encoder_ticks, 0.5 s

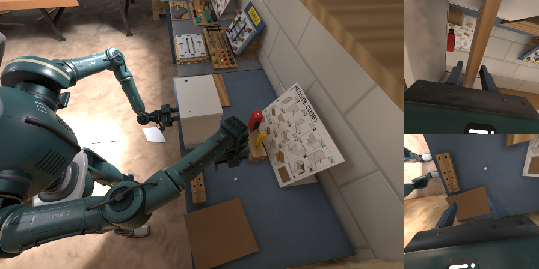R joints 94 2 -94 35 93 -92 -61, 626 -86 1096, 1 -4 -100, 100 6 1, 70. L joints 59 55 -116 104 -53 -75 -47, 509 278 960, 100 1 0, -1 100 0, 40. Torso joints 500. Base. Camera 495 -328 1712, 9 53 -85, 99 -15 1
3120,2074,973,2445,3111,1006,1356,70,2714,2674,730,3236,1443,1193,1515,40,500,0,0,2048

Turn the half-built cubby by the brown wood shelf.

3121,2074,974,2445,3112,1005,1356,70,2752,2631,739,3153,1484,1252,1538,40,499,0,0,2048
